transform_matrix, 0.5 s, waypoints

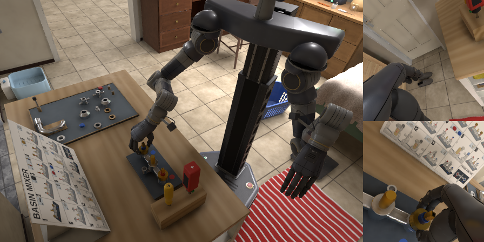R 515 -178 906, 1 0 -100, 92 -38 1, 29, tips 7 24 124, 26 67 125, 6 67 125, -10 41 57, -21 41 51. L 347 351 1016, 0 0 -100, -100 0 0, 96, tips 15 12 123, 21 -106 124, 4 -106 125, -13 -107 122, -28 -104 102. Base. Camera 936 321 1693, -58 -43 -70, -62 78 4
right matrix: 0.384 0.923 0.006 0.515 0.923 -0.384 -0.001 -0.178 0.001 0.006 -1.000 0.906; gripper: 0.029; thumb: 0.007 0.024 0.124; index: 0.026 0.067 0.125; middle: 0.006 0.067 0.125; ring: -0.010 0.041 0.057; little: -0.021 0.041 0.051
left matrix: 0.001 -1.000 0.004 0.347 -1.000 -0.001 -0.001 0.351 0.001 -0.004 -1.000 1.016; gripper: 0.096; thumb: 0.015 0.012 0.123; index: 0.021 -0.106 0.124; middle: 0.004 -0.106 0.125; ring: -0.013 -0.107 0.122; little: -0.028 -0.104 0.102
base: 0.000 0.000 0.000

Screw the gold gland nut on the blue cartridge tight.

right matrix: 0.307 0.952 0.005 0.515 0.952 -0.307 -0.001 -0.177 0.001 0.005 -1.000 0.906; gripper: 0.035; thumb: 0.005 0.021 0.123; index: 0.026 0.071 0.126; middle: 0.006 0.071 0.125; little: -0.022 0.040 0.052
left matrix: 0.001 -1.000 0.004 0.346 -1.000 -0.001 0.000 0.351 0.000 -0.004 -1.000 1.016
